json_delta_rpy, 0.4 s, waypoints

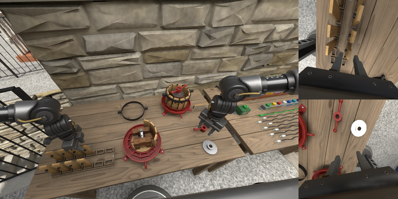R 400 -350 211, 0 1 -100, -83 -56 0, 50. L 412 330 161, 0 1 -100, 100 7 0, 33. Base. Camera 129 -9 777, 68 -8 -73, -12 -99 0

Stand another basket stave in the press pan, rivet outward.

{"right": {"position": {"x": 0.3, "y": -0.1, "z": -0.2}}, "left": {"position": {"x": 2.0, "y": -1.2, "z": -31.6}, "rotation": {"roll": 0.0, "pitch": 0.0, "yaw": -0.5}}}
